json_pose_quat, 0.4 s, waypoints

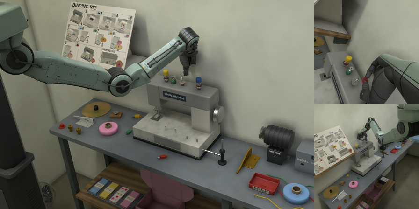R 733 -332 353, 4 2 -100, 91 41 4, 7, tips 23 36 130, 25 70 131, 8 54 76, -13 51 68. Base. Camera -792 -1057 1205, 74 44 -52, 46 -88 -9
{"arm": {"position": [0.733, -0.332, 0.353], "rotation": [0.012, 0.544, 0.839, 0.018], "gripper": 0.007, "thumb": [0.023, 0.036, 0.130], "index": [0.025, 0.070, 0.131], "middle": [0.008, 0.054, 0.076], "ring": [-0.013, 0.051, 0.068]}, "base": [0.000, 0.000, 0.000]}

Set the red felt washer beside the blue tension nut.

{"arm": {"position": [0.727, -0.396, 0.348], "rotation": [0.012, 0.544, 0.839, 0.019], "gripper": 0.000, "thumb": [0.023, 0.046, 0.125], "index": [0.026, 0.060, 0.126]}}
